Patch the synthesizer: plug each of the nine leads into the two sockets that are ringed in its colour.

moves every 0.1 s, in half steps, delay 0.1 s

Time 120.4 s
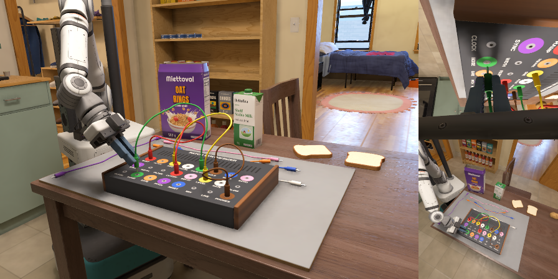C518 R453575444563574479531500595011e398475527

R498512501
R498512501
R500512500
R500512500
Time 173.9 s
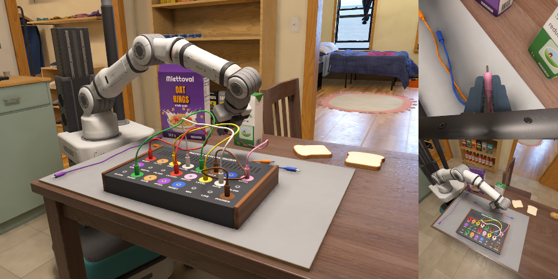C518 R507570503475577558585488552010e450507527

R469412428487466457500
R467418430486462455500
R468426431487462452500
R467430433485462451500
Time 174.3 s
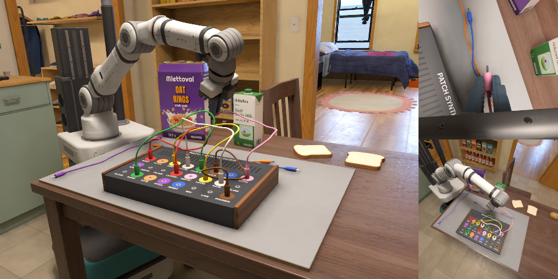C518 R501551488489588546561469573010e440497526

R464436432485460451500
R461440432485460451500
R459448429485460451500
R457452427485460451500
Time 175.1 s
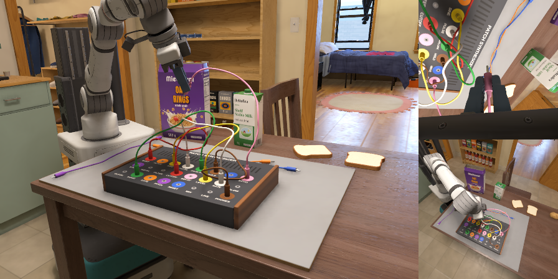C518 R482530457534587535483470594010e417490516

R427510417489466456500
R426522418487468457500
R435536424489472466500
R453550435492478473500
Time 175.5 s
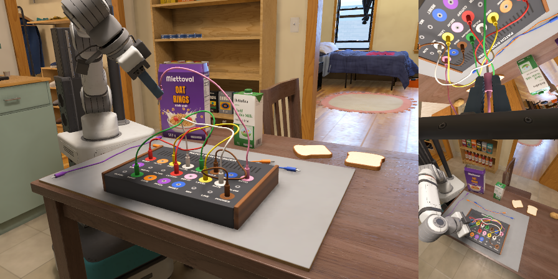C518 R466533439552576539453488587010e408503502

R490564460494484479500
R520574487496488485500
R550582510497494492500
R569590518498498497500
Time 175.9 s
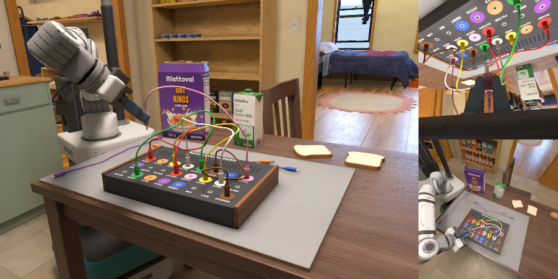C518 R466547432557570542442498581010e408513496

R574590525
R572588526
R557570519
R542550513
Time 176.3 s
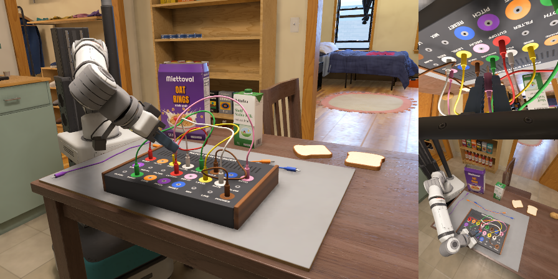C518 R480565436558570542441499581010e414513498

R523530508
R511514504
R504504502
hold
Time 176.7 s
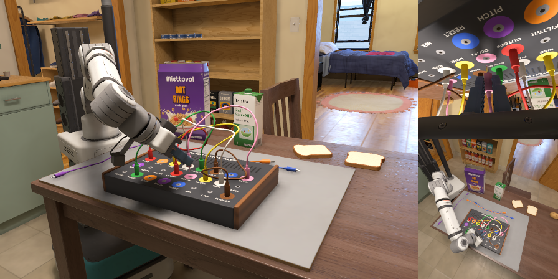C518 R486572438558570542441500581010e418516498

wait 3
R500500500
R500504500
R500508500
R500510500
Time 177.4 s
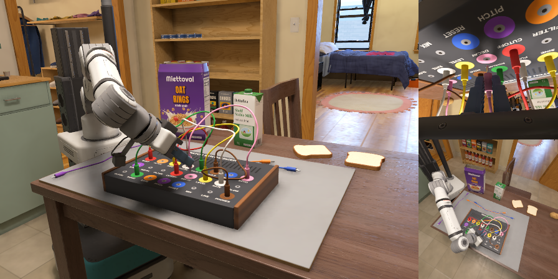C518 R487573438558570542441500581010e418516498

R500512500
R500512500
R500510500
R500510500
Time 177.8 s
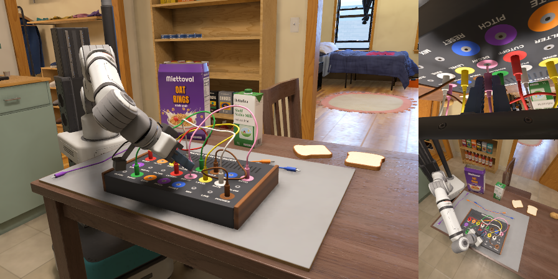C518 R487576438558570542441500581010e418517498

R500512500
R498512501
R500514500
R500514500
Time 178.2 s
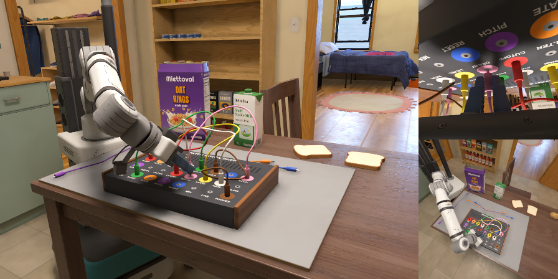C518 R487577438558570542441500581010e418518497

R500516500
R500520500
R498520501
R498522501
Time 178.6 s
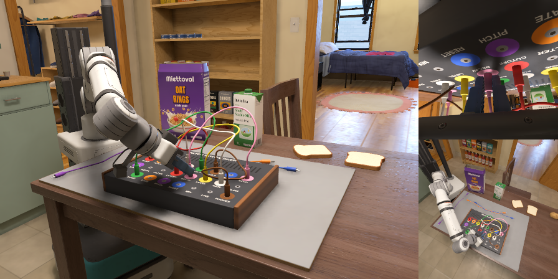C518 R487579438559569542441500581010e418518497

hold
R500516500
R500512500
R500506500
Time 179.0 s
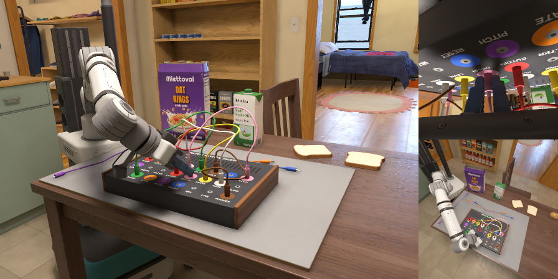C518 R487579438559569542441500581010e418518497

R500502500
R500496500
hold
hold
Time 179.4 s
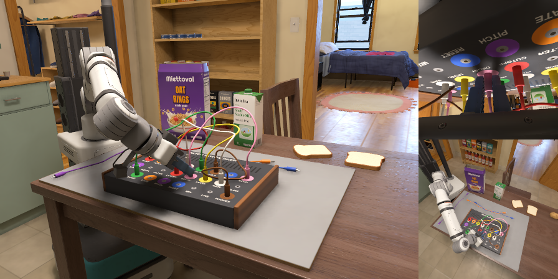C518 R487579438558570542441500581010e418518497

R498494501
hold
R498492501
hold
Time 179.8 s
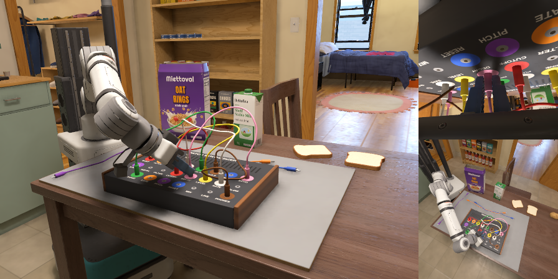C518 R487579438557570542441500581010e418517497

hold
R498494501502500499512
R497496500
hold
hold
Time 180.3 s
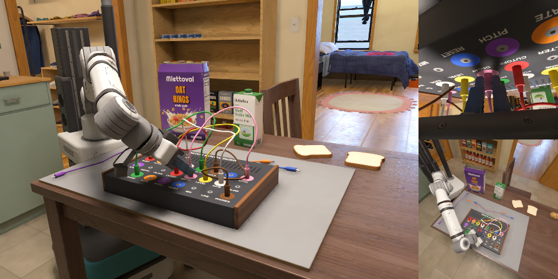C518 R487579438558570542441499581015e418518497

R493494498500500500500
R486482491498500501500
R465456477500502503500
R448436464504508505500
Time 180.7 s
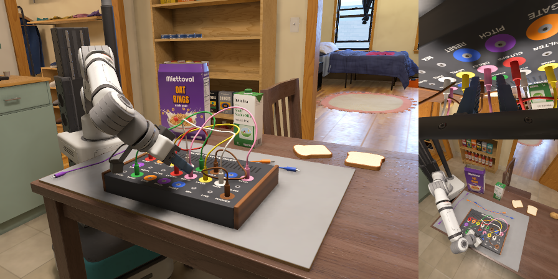C518 R484575437557571542442500581022e417517497

R435424457511520512500
R435416457517530520500
R451416472520536523500
R474418489522540523500
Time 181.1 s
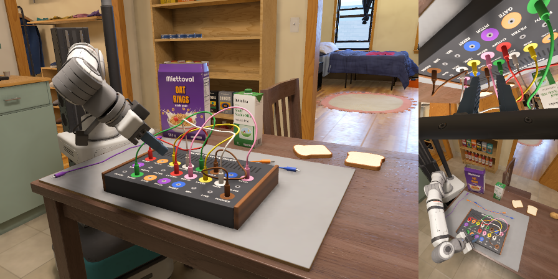C518 R471558428556573538457486589022e411519494

R497414510524546525500
R512414519526552528500
R520414527528556527500
R524420525526558525500
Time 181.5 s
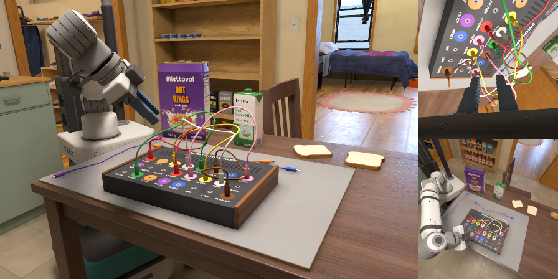C518 R471538431554578531502463593022e411509499

R522424526526558525500
R526428528525560524500
R528434527526560521500
R530436533526562518500
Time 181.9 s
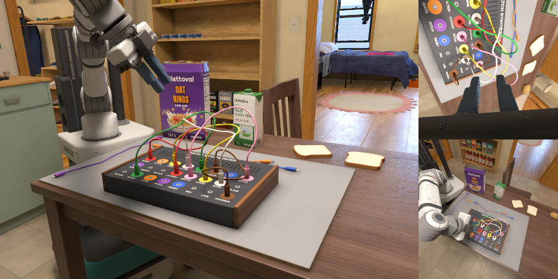C518 R476524436552583523543452577022e413502505

R532444536526564518500
R537450542525564516500
R541470547522564513500
R543492553523566510500
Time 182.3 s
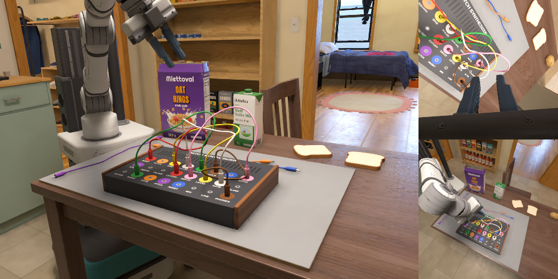C518 R485512445550586513580449532022e416489517

R538514554524568509500
R535534546523568508500
R531546542524568505500
R530550540524568502500
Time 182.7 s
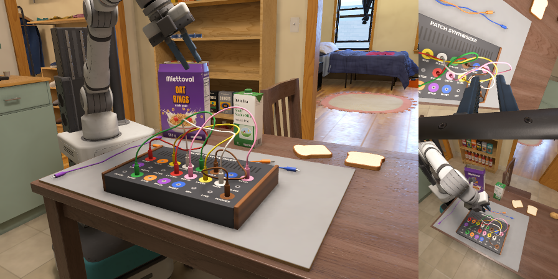C518 R492517455549587504587452487022e415479529

R532552536523566500500
R535552533523566498500
R538552531522568493500
R542552529522566493500
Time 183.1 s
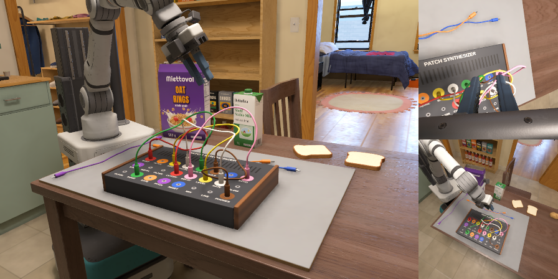C518 R499529462549587494567458439022e415473539

R549550525523564490500
R557548522523564488500
R564548519524564485500
R569550515524562482500
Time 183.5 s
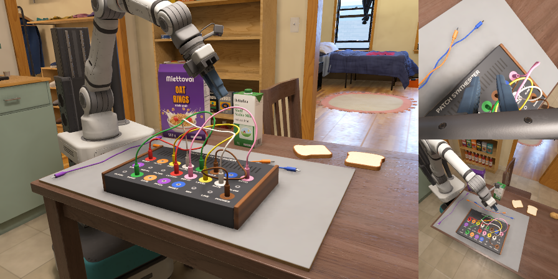C518 R512541468551584483520470407022e420473544

R572556513526560481500
R574562512524558479500
R576574511523552480500
R574586512520546480500
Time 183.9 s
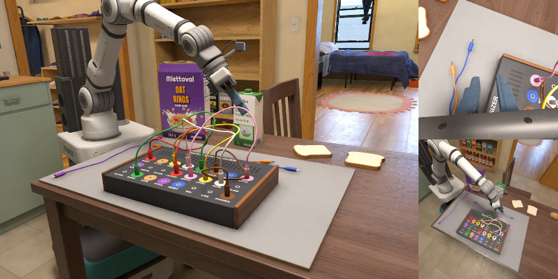C518 R529555471554581476476487404022e430479542

R574592512517536482500
R574592515513524488500
R568588514507512492500
R560578513
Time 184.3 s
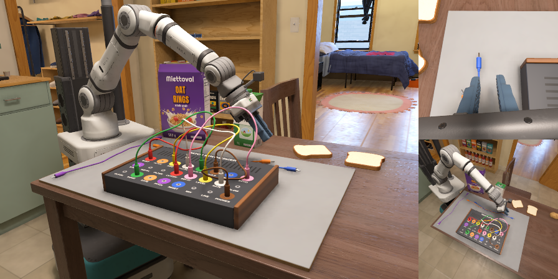C518 R543573473556578473457500409022e440487540

R540552510
R522526506
R507508502
hold
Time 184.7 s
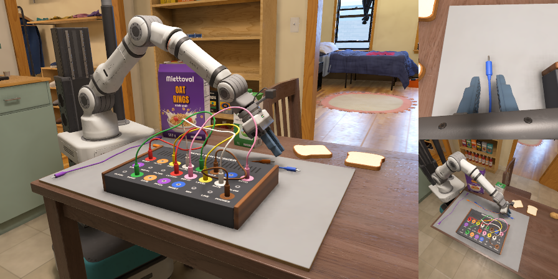C518 R551583475557578473457500410022e449496538

hold
hold
R506510495498502497500
R516522491497504492500
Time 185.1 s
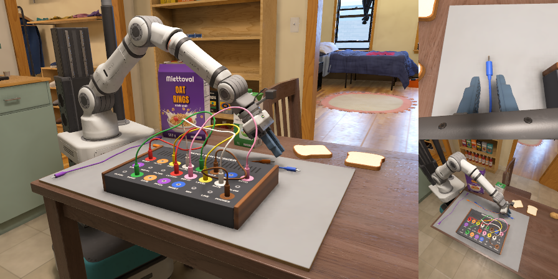C518 R551583475557577473457500410022e449496538

R523530488494506489500
R525530486493506488500
R522528489496504491500
R516526491
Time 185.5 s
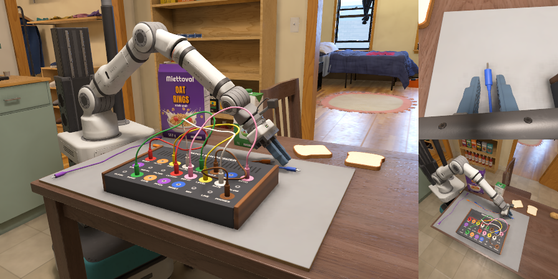C518 R556589472562572468453500412022e452501536

R511518494
R506512498
hold
R500500500
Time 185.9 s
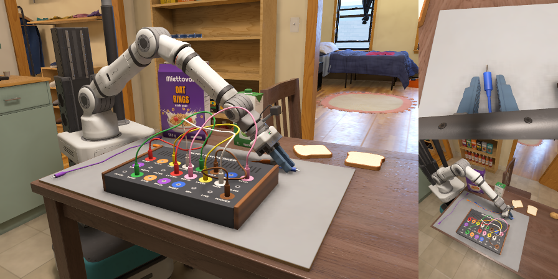C518 R558593471562571467453500412022e455505535

R500500500500500500478
hold
hold
hold
hold
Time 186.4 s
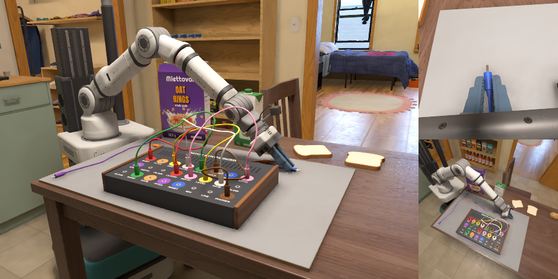C518 R558593471562571467453500412011e455505535

hold
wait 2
R491486492
R483470480
R473450468500496503500
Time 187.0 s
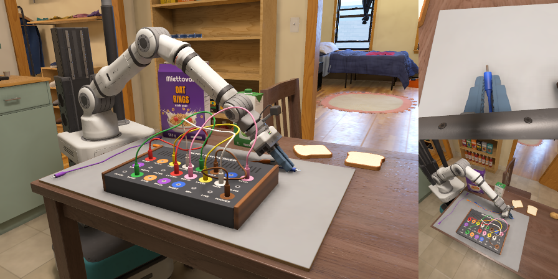C518 R557591470562571467453500412010e453503534

R470440460501490504500
R479428468502486506500
R498422487502482506500
R524428512502480506500
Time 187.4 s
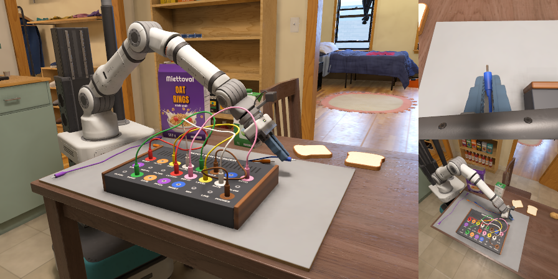C518 R552577463562573473460499408010e448499532

R543438530504482505500
R559454545502484503500
R567468552502488503500
R571484554501492502500
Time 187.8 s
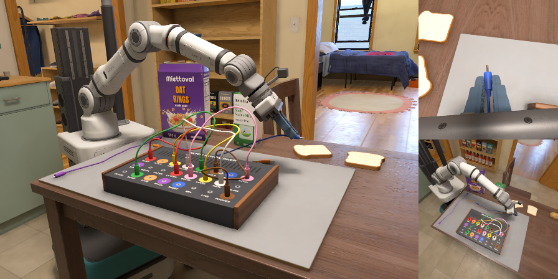C518 R561565470562576482473500404010e452503534

R570494553501494502500
R558500544
R540504530
R519502516
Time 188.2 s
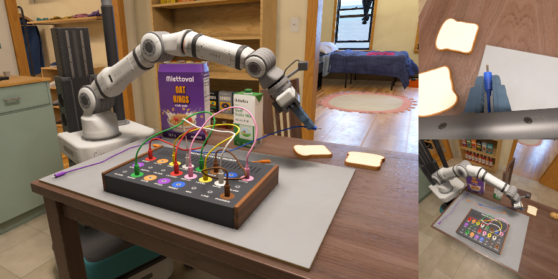C518 R575564481561577485476500403010e460510537

R506500505
hold
hold
R494488502498500501500
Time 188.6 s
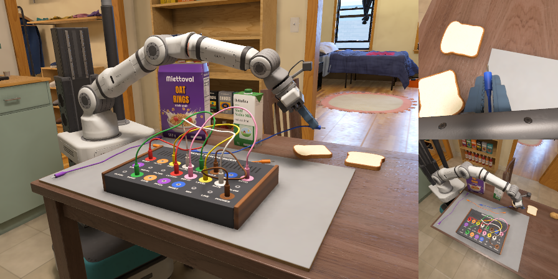C518 R576565482562577485476500403010e460511537

R483476500498498504500
R455464497496492511500
R427456490492486519500
R407448490485476534500
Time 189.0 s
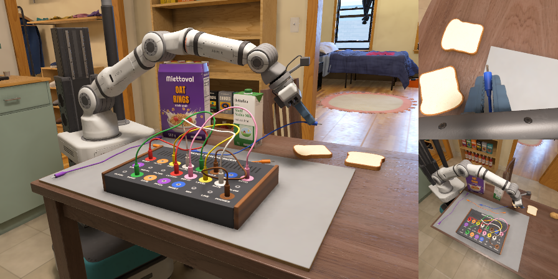C518 R570559481558580485480496402010e455503538

R401448492481468544500
R405456497479464551500
R411460502478462554500
R418466501478460557500
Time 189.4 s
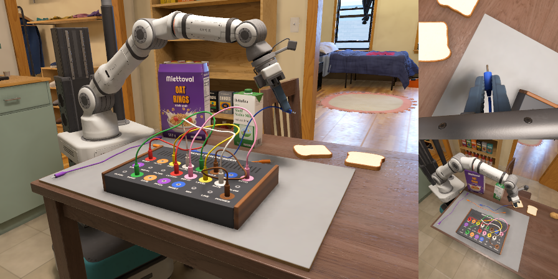C518 R549549480534592483507479402010e451497540

R422472493476458558500
R429478479475458556500
R437482463475460556500
R446494445475460556500
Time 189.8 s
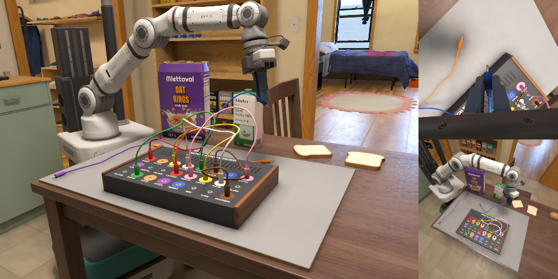C518 R533543477502596471546473415010e454499540

R453510435475460556500
R461532432475462554500
R465552431475462554500
R467570430479466548500
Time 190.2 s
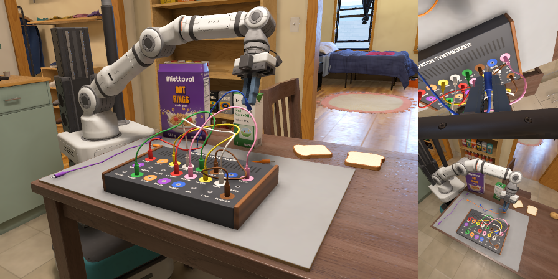C518 R523546463476584451576485437010e458507538

R467580427482470539500
R465584427488480524500
R464578432494490512500
R470562447
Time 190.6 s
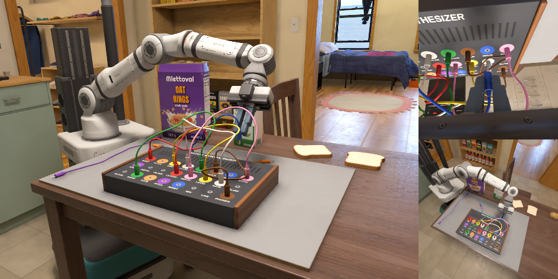C518 R517561449467571438588499452010e459510535

R478544461
R488526477
R490514487
R496506495
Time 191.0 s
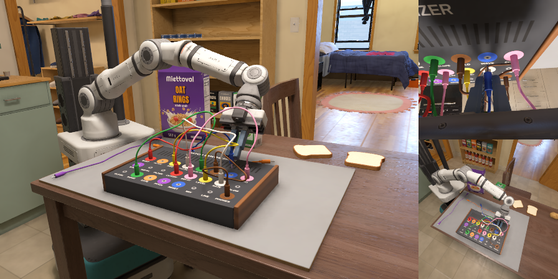C518 R512571440467570437588500453010e458514530

hold
hold
hold
hold
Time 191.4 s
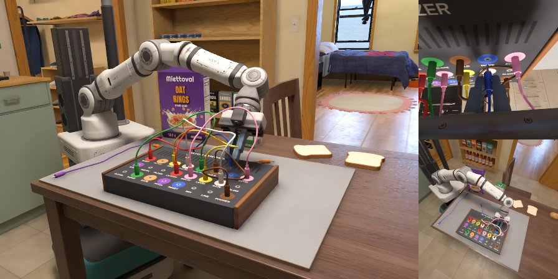C518 R512572439467570437588500453010e457515529

hold
R502502499
R500506497
R499508498
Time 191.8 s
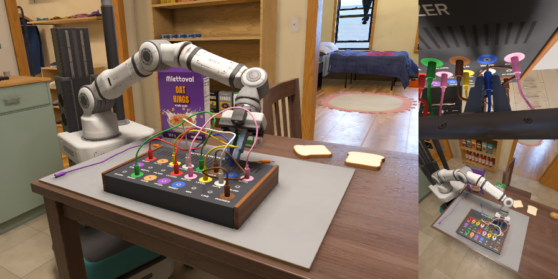C518 R512573439467570437588500453010e458515529

R498510501
R500510500
R500510500
R500510500
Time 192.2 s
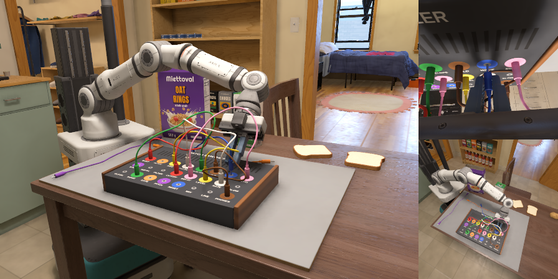C518 R512575439467570437588500453010e458516529

R498512501
R500514500
R500516500
R500520500
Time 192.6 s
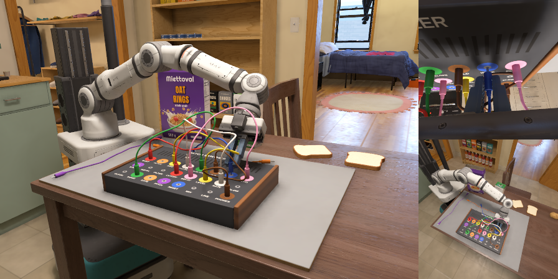C518 R512577439467569436588499453010e458516529

R500520500
R500524500
R500528500
R500532500
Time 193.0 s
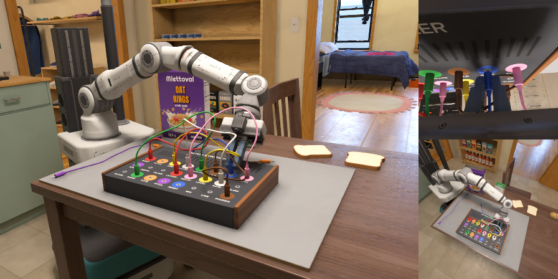C518 R512577439467569435588499453010e458517529

R500528500
R500516500
R500510500
R500506500
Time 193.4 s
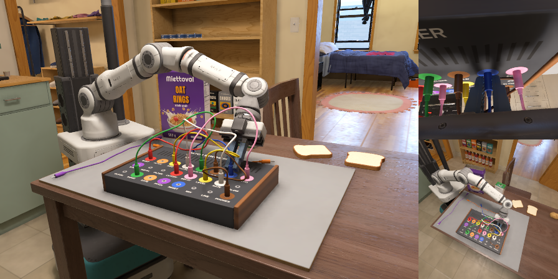C518 R512578439466569436588499453010e458517529

R500500500
R500496500
R500494500
hold
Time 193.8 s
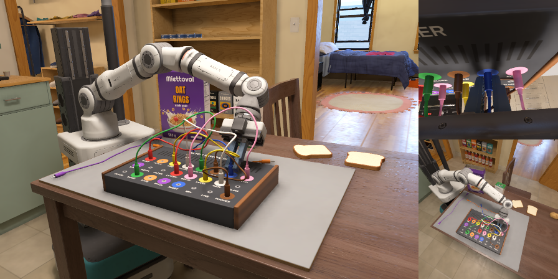C518 R512578439466570437588500453010e458517529

hold
R498496501500500500512
R498498501
hold
R500498503
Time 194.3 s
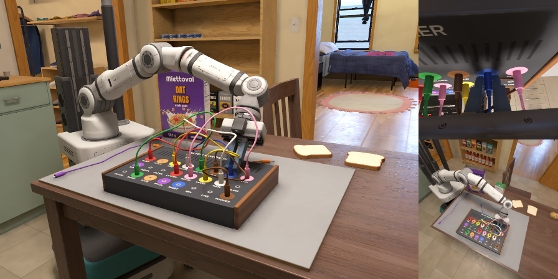C518 R512578439467570437588500453015e458517529

R503494508
R508482517
R519458536
R528440554503500500500
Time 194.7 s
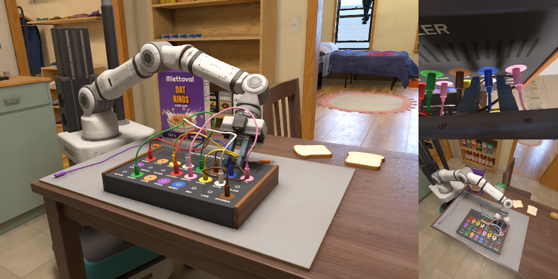C518 R513576440467570437588500453022e458516530

R535424566512496499500
R537420572522492496500
R528428577532490493500
R514446582541486491500
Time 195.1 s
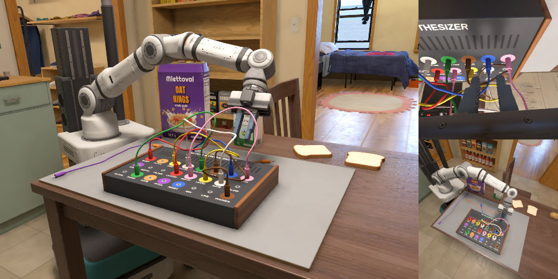C518 R520559456470577444590503457022e458508537

R493466588548484491500
R475484594554482489500
R459510586559482488500
R448530574562480489500
